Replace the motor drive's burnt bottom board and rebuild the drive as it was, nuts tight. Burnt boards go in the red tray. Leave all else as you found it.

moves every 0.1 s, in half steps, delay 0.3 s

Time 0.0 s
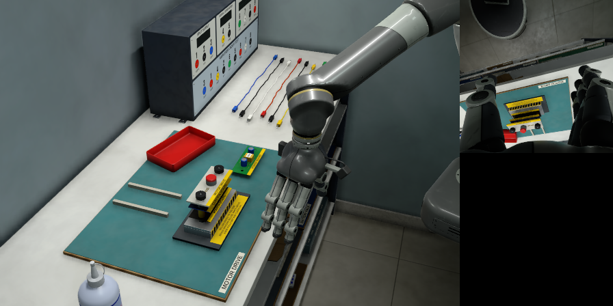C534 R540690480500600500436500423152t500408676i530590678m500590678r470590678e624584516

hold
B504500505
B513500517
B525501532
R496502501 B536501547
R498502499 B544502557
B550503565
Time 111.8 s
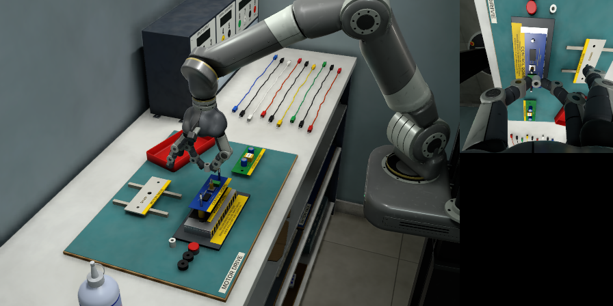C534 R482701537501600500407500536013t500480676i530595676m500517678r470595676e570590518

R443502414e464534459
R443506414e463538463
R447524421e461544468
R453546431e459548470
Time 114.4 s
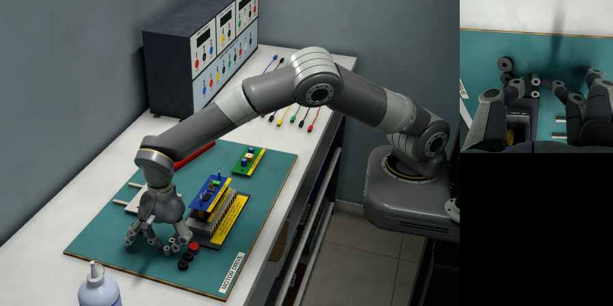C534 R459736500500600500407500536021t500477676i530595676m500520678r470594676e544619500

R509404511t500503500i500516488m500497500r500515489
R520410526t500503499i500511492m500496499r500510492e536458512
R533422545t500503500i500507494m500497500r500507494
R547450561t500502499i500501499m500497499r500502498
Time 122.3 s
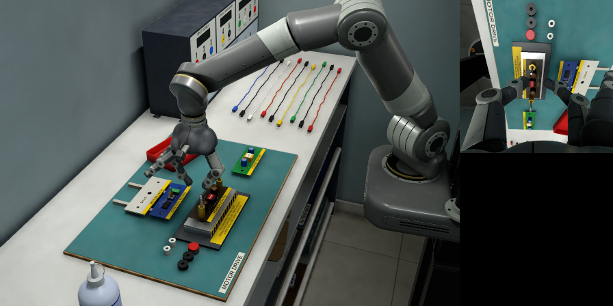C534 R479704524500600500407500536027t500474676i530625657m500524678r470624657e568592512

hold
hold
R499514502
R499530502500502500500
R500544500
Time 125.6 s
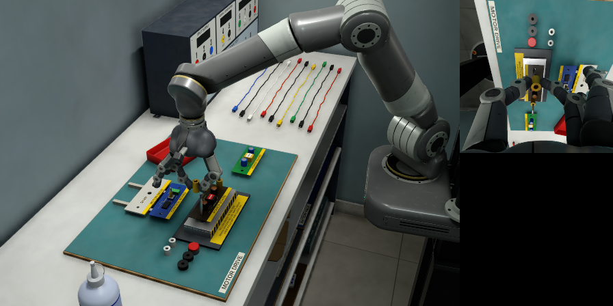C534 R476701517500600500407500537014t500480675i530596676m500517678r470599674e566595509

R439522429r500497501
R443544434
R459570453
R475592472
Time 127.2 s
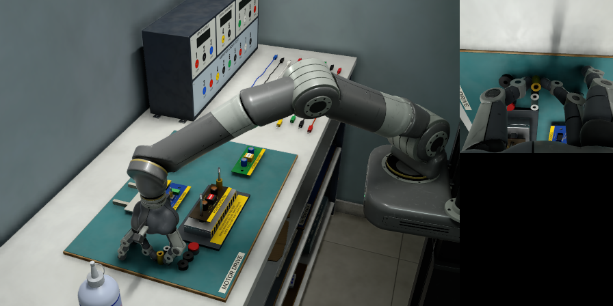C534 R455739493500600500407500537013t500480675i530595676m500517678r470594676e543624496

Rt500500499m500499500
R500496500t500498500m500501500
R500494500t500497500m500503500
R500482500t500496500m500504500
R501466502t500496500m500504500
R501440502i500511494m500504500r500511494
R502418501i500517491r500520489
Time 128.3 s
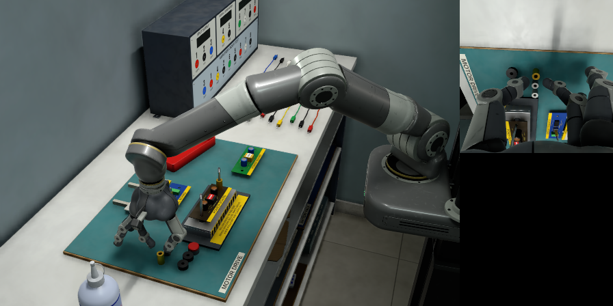C534 R455725493500600500407500537025t500474676i530604672m500523678r470604671e546617497

R540452565i500508493r500504496
R551478578
R554494583i500505496r500502499e536460527
R553498585e534466526
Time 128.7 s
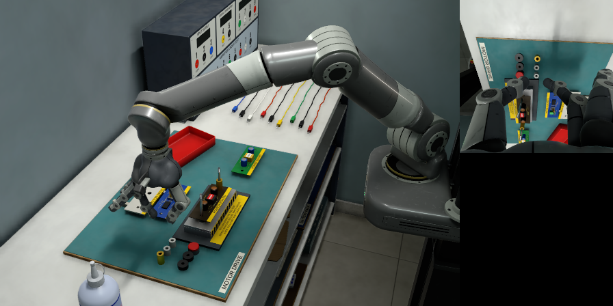C534 R460704501499600500407499537027t500474675i530619662m500524678r470622659e556604504

R556500584
R555500586
R554500583
R550500580
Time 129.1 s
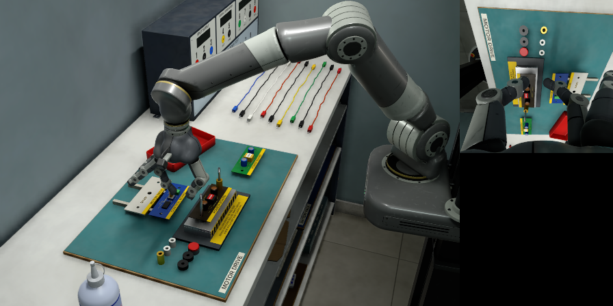C534 R472703519499600500407499537027t500474675i530624657m500524678r470625656e564595511

R543500568
R537500560
R533500553
R530502550
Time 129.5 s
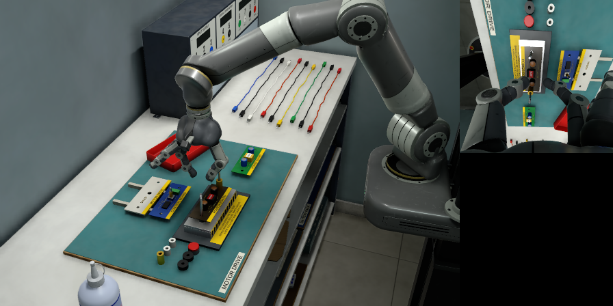C534 R482703536499600500407500537027t500474675i530625657m500524678r470625657e569590517

R527508539
R517510528
R508506515
hold
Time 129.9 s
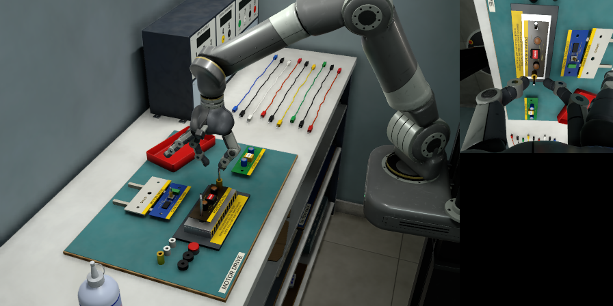C534 R491703550500600500407500537027t500474675i530625657m500524678r470625657e574587523

hold
hold
hold
R500514500
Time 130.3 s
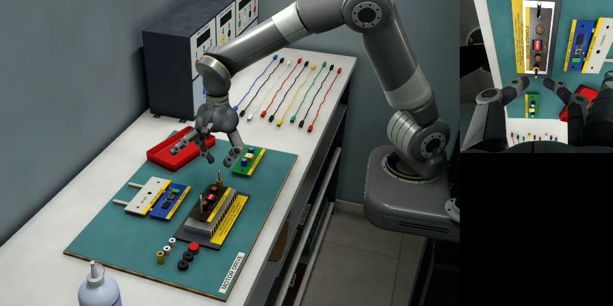C534 R492705552500600500407500537027t500474675i530625657m500524678r470625657e574587523

R500530500
R500544500
R501554498
R500558500e469520491
R499554502t500503500m500496500
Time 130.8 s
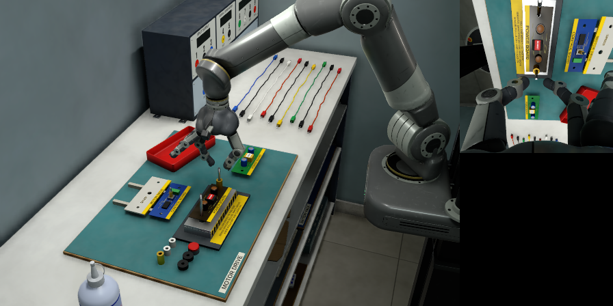C534 R492708552500600500407500537027t500474675i530625657m500524678r470625657e572588523

R500546500500498500500t500509500m500495500
R502534501t500504500
R502518501t500504500m500495500
Rt500504500m500495500
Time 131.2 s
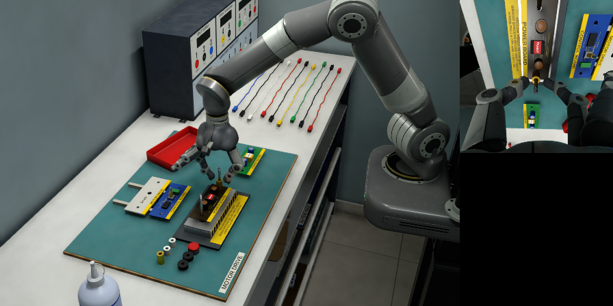C534 R492720552500600500407500537026t500474675i530625657m500523678r470625657e565592522

Rt500501500m500498500
Rt500502499i500498501m500496498r500499501
R500500500t500505498i500494505m500491496r500496504
Rt500507497i500493506m500489495r500491507
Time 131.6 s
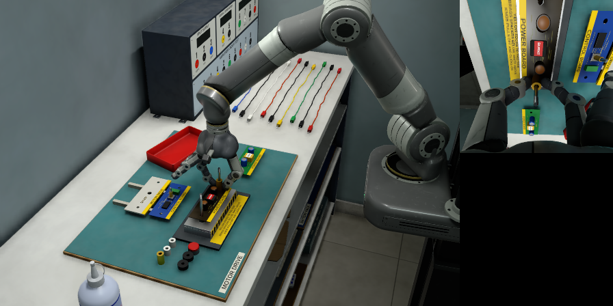C534 R492725552501600500407501536016t500480676i530625657m500518678r470625657e563594522

R500498500i500492506m500490496r500491507
R500484500t500507497i500492506m500490496r500492506
R500468500t500507498i500492506r500492506
R500456500i500492505r500492505
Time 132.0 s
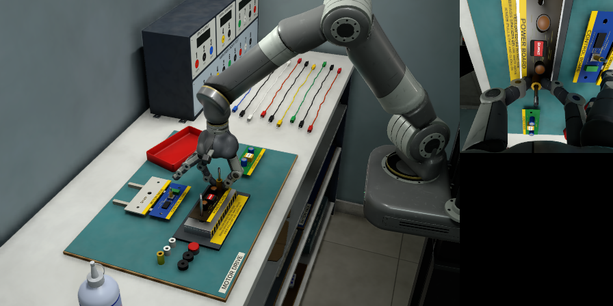C534 R492725552500600500407500536014t500480675i530620661m500517677r470621661e563594522

R500450500i500492505r500492505
R500448500i500492505r500492505
R500448500i500492505r500492505
R500448500500500500500i500492504r500492504
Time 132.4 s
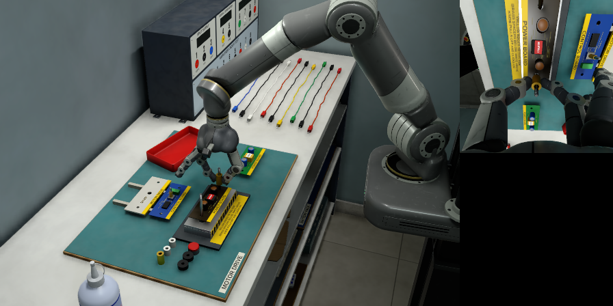C534 R492717552500600500407500536013t500481675i530609669m500517677r470609669e568591522

R497452497i500493503r500496502
R481462484i500495502r500497501
R463474469i500496502r500497501
R450486457
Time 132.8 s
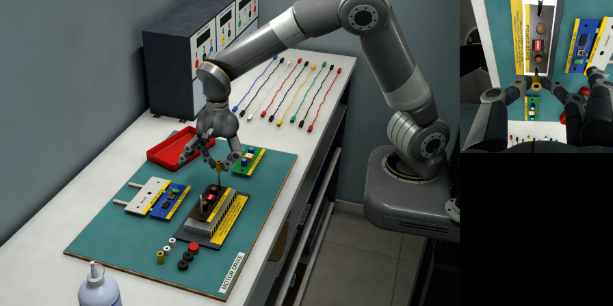C534 R492707552500600500407500537013t500481675i530601674m500517677r470600674e573588523

R444494453
R439500450
R433500444e454534471
R428500438e453540468
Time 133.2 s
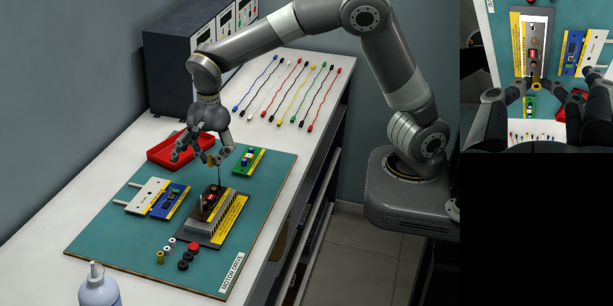C534 R484701545500600500407500537013t500481675i530595676m500517677r470596676e569590520

R425500434
R423502435
R422506437
R429528443
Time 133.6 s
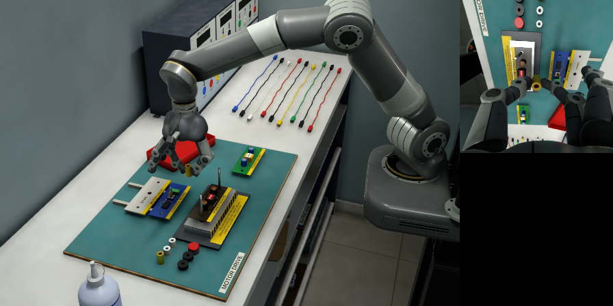C534 R471700533501600500407501537013t500481675i530594676m500517677r470596676e561597515

R439550450
R458574465
R476592481
R490600493
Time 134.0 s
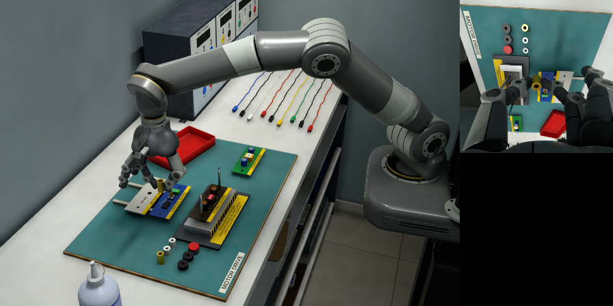C534 R454703519501600500407501537013t500481675i530594676m500517677r470596676e549609510

R498598499
R501586502
R501568502
R501542502
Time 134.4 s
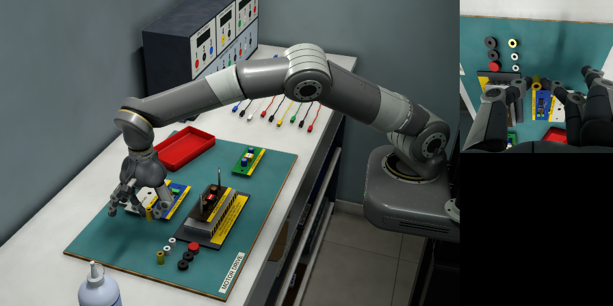C534 R447725513501600500407501536013t500481675i530594676m500517677r470596676e539623507

R501522502
R501508502
hold
hold
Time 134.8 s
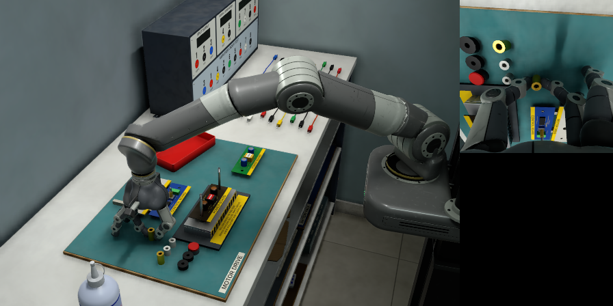C534 R447738513501600500407500537013t500481675i530594676m500517677r470596676e536627507

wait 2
Rt500504499m500495499
R500498500t500499500m500499500
Rt500498500m500501500
R500494500t500497500m500502500
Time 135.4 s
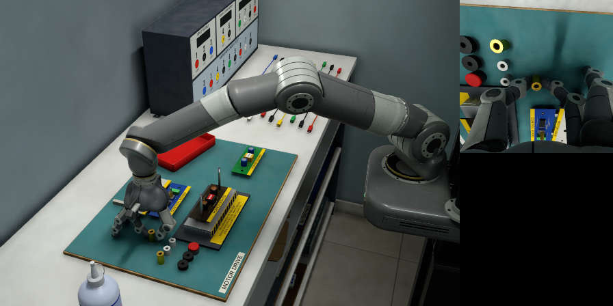C534 R447739513500600500407500537013t500481675i530594676m500517677r470596676e537627507

R500482500t500496500m500504500
R500466500t500501500m500500499
R500442500t500492500i500513494m500508500r500512494e516476496
R502420501i500517491r500517491e519468497
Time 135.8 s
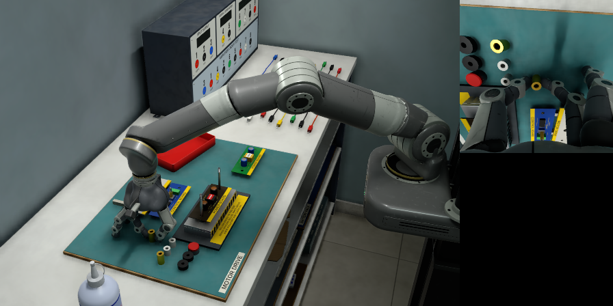C534 R447738513500600500407500537017t500479676i530594676m500519678r470596676e537627507

R506408502t500492500i500521487m500507500r500517490e524462503
R510404507i500518487m500504500r500515489e528460506
R527410516i500513490r500513490
R543422526i500508493r500510492
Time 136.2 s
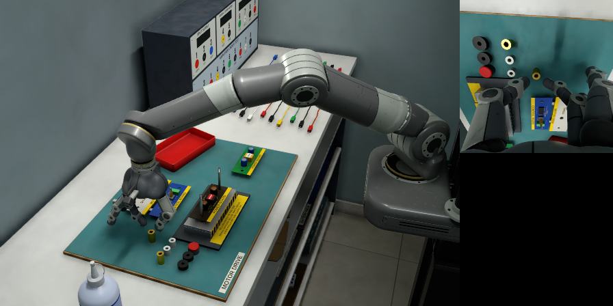C534 R448723513500600500407500537031t500472676i530607670m500526678r470608670e541619507

R562450538
R576474546i500502498
R582490548r500501499
R580498547i500501499r500501499
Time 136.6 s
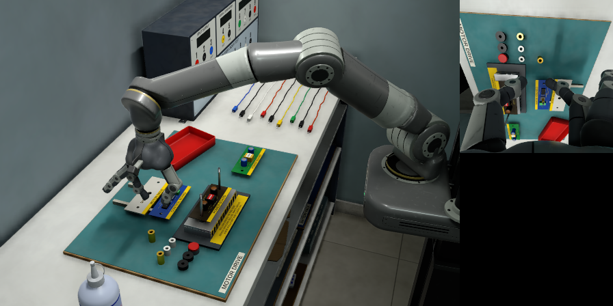C534 R453706517499600500407499537036t500469676i530622659m500529678r470622659e548610509

R569500542
R559500535
R554502531
R550504530
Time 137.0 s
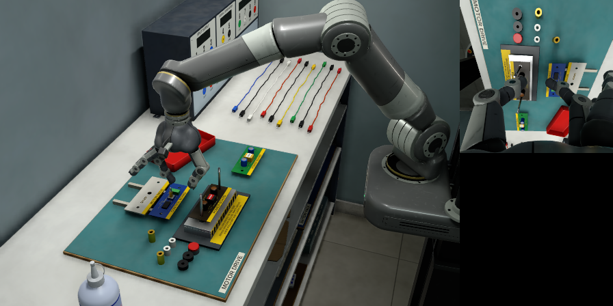C534 R471703527499600500407499537036t500469676i530624657m500529678r470624657e561597513

R539508525
R526510518
R512506508
hold
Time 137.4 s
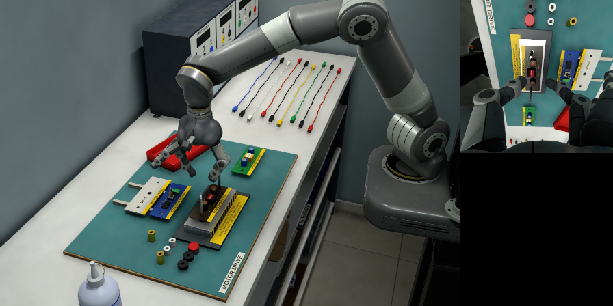C534 R484703536500600500407500536036t500469676i530624657m500529678r470625657e571590517

R502500501
hold
hold
hold
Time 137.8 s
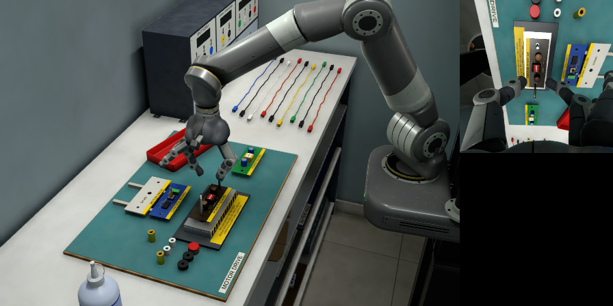C534 R487705537500600500407500537036t500469676i530624657m500529678r470625657e572589518

R500514500
R500530500
R500546500
R500554500
R500556500e472518488
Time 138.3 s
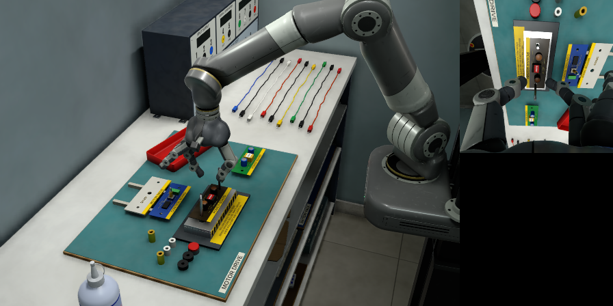C534 R487708537500600500407500537036t500469676i530624657m500529678r470625657e570590517

R500556500t500504500m500496500
R500546500t500505500m500490500
R500534500m500496500
R500518500t500505500m500495500
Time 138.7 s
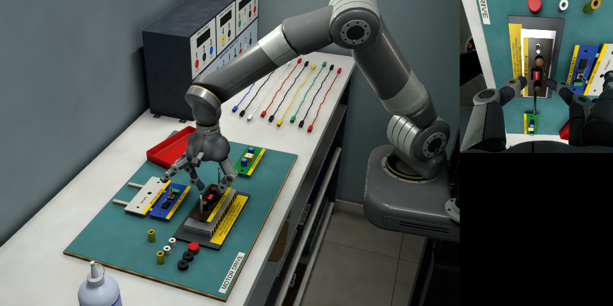C534 R486719537500600500407500537036t500469676i530624657m500529678r470625657e565593516

R500506500t500505500m500497500
Rt500501500m500498500
Rt500504498i500497503m500492497r500496503
Rt500508497i500494505m500486495r500493506
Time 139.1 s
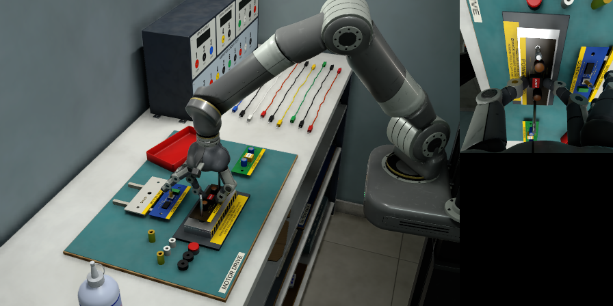C534 R486725537500600500407500537025t500474676i530624657m500523678r470625657e561596515

Rt500510497i500493506m500484494r500493506
R500496500t500510497i500492506r500492506
R500488500i500492506m500484495r500492506
R500476500i500492506r500492506
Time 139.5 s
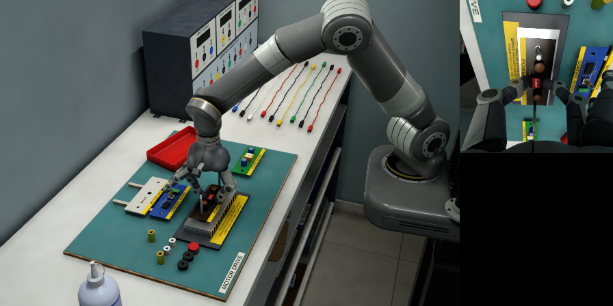C534 R486725537500600500407500537023t500475675i530621660m500521678r470620661e562596515

R502466501i500492505r500492505
R500460500i500492505r500492505
R500456500i500492505r500492505
R500456500i500492505r500492505
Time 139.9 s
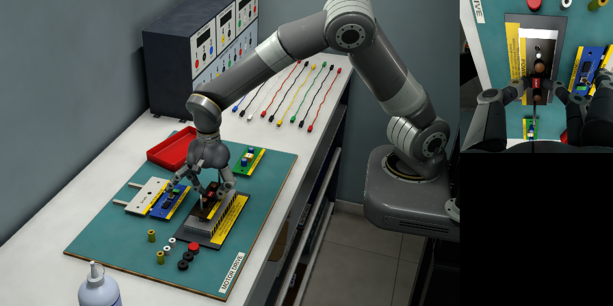C534 R487721537500600500407500537022t500475675i530610668m500521678r470610668e564594516

R500458500i500492504r500493504
R500458500i500493504
R500458500
R498460506i500496502r500498500
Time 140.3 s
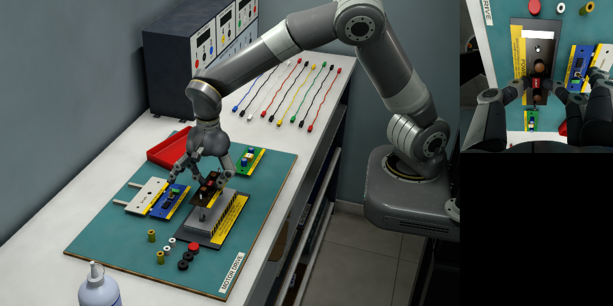C534 R487712537500600500407500537022t500475675i530602673m500521678r470601674e568591516

R493468525500504500500
R485474546500506500500i500499500m500484494r500498501
R480484559500506500500
R477494566500506500500
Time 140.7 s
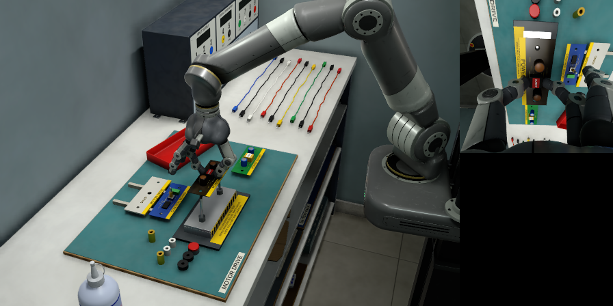C534 R486703538500600500407500537022t500475675i530596676m500521678r470597675e572589517

R475500574500506500500
R473500584500508500500
R472500592500510500500e455530527
R469500595500510500500
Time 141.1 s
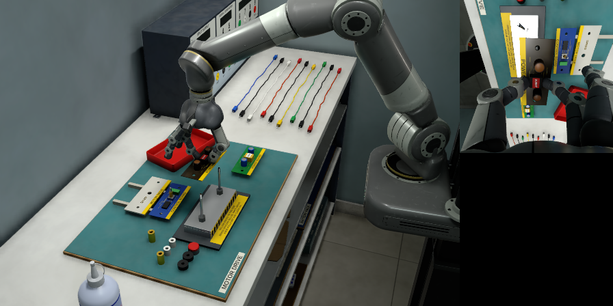C534 R481700554500600500409500542022t500475675i530595676m500521678r470596676e566592523

R469500595500510500500
R469500597499510502500
R469500597501510502500
R469500597502510501500
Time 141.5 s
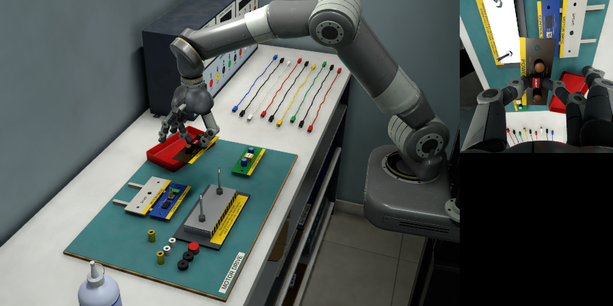C534 R474700575501600500413501549022t500475675i530595676m500521678r470596676e555599530

R469500595500510500500
R469502595499510502500
R469510595501510502500
R471522590501508502500
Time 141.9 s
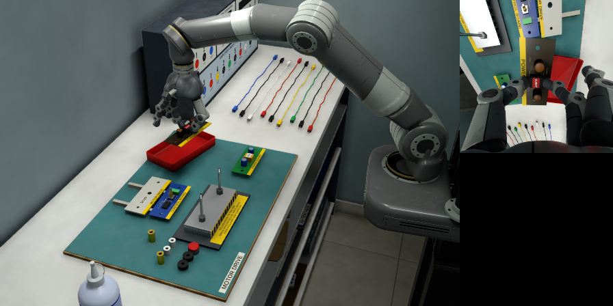C534 R468700593501600500416501555022t500475675i530595676m500521678r470596676e548606539

R476550572501506502500
R483574553502506501500
R490588530
R494588513
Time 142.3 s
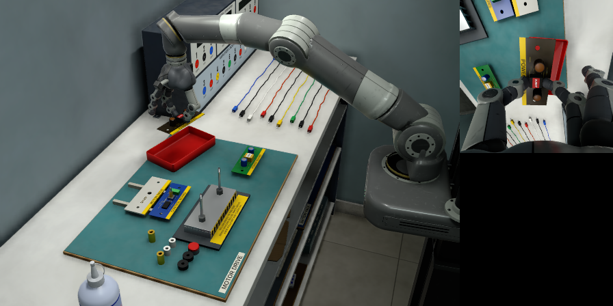C534 R461704614500600500420500560022t500475675i530595676m500521678r470596676e540620554

R499570502
R501544498
R499518498e494506492
R499504498499500502500
